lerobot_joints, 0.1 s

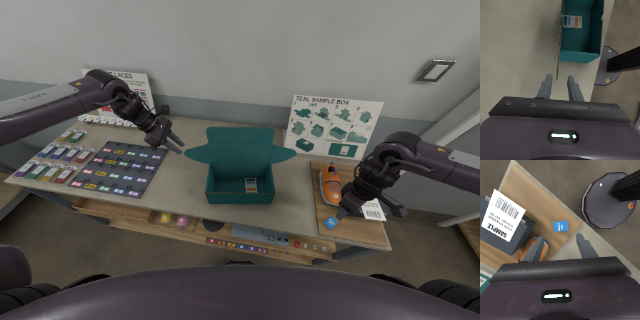R joints 110 79 -126 119 -81 -5 95, 335 -376 994, -11 -8 -99, -56 83 0, 65. L joints 102 52 -110 82 -64 34 -145, 554 236 1084, 0 -49 -87, -100 0 0, 30. Torso joints 845. Base. Head 0 52. Camera 131 -1 1549, 61 0 -79, 0 -100 0
{"right_j1.pos": 109.8, "right_j2.pos": 78.9, "right_j3.pos": -126.4, "right_j4.pos": 119.1, "right_j5.pos": -81.0, "right_j6.pos": -4.6, "right_j7.pos": 95.1, "right_grip.pos": 59, "left_j1.pos": 102.4, "left_j2.pos": 52.3, "left_j3.pos": -110.4, "left_j4.pos": 81.8, "left_j5.pos": -63.9, "left_j6.pos": 33.9, "left_j7.pos": -145.0, "left_grip.pos": 27, "t1.pos": 845.1, "forward.pos": 0.0, "left.pos": 0.0, "turn_left.pos": 0.0, "pan.pos": -0.1, "tilt.pos": 52.0}

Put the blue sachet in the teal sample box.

{"right_j1.pos": 107.5, "right_j2.pos": 78.2, "right_j3.pos": -127.2, "right_j4.pos": 118.1, "right_j5.pos": -78.4, "right_j6.pos": -5.9, "right_j7.pos": 94.4, "right_grip.pos": 59, "left_j1.pos": 102.4, "left_j2.pos": 52.2, "left_j3.pos": -110.4, "left_j4.pos": 81.8, "left_j5.pos": -63.9, "left_j6.pos": 33.9, "left_j7.pos": -145.0, "left_grip.pos": 27, "t1.pos": 845.0, "forward.pos": 0.0, "left.pos": 0.0, "turn_left.pos": 0.0, "pan.pos": -0.1, "tilt.pos": 52.0}
